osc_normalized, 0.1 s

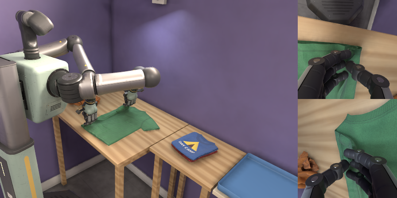R 603 -125 83, 20 47 -86, -23 -83 -50, 0, tips 0 -6 143, 23 3 145, 0 12 147, -23 3 144. L 310 -54 43, 3 21 -98, 9 97 21, 0, tips 0 6 143, 23 -2 144, 0 -11 147, -23 -4 144. Base. Camera -514 -985 788, 77 47 -43, 55 -84 6

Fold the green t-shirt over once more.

[-0.005, -0.050, -0.051, 0.022, -0.007, -0.029, 1.00, 0.000, 0.000, 0.000, 0.000, 0.000, 0.000, 0.000, 0.000, 0.000, 0.000, 0.000, 0.000, -0.006, -0.014, -0.013, 0.012, 0.009, 0.001, 1.00, 0.000, 0.000, 0.000, 0.000, 0.000, 0.000, 0.000, 0.000, 0.000, 0.000, 0.000, 0.000, 0.000, 0.000, 0.000]
